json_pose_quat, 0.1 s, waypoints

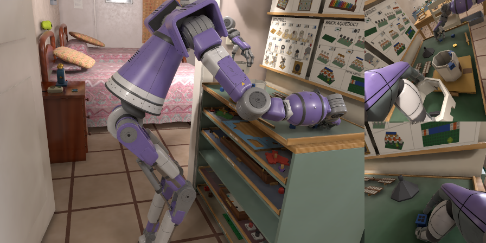R 583 -280 825, -8 67 -74, 99 12 1, 19, tips 16 23 124, 15 71 125, 7 44 74, -10 40 66. L 479 229 995, 0 0 -100, -57 82 0, 93, tips 15 7 124, 23 -102 125, 6 -100 126, -10 -43 55. Base. Camera -307 -1200 1235, 30 89 -35, 95 -30 5
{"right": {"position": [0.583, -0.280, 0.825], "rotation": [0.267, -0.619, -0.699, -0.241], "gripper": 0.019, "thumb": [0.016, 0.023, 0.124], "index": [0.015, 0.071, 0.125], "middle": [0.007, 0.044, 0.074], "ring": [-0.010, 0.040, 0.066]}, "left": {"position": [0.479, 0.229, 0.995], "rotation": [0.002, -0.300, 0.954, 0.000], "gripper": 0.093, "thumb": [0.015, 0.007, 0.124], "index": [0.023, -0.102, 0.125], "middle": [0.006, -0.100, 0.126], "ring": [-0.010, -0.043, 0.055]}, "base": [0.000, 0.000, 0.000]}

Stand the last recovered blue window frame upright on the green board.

{"right": {"position": [0.582, -0.278, 0.824], "rotation": [0.265, -0.619, -0.700, -0.237], "gripper": 0.018, "thumb": [0.015, 0.025, 0.124], "index": [0.015, 0.070, 0.125]}, "left": {"gripper": 0.078, "thumb": [0.015, -0.010, 0.126], "index": [0.023, -0.093, 0.128], "middle": [0.006, -0.093, 0.126], "ring": [-0.010, -0.042, 0.056]}, "base": [-0.001, 0.000, 0.000]}
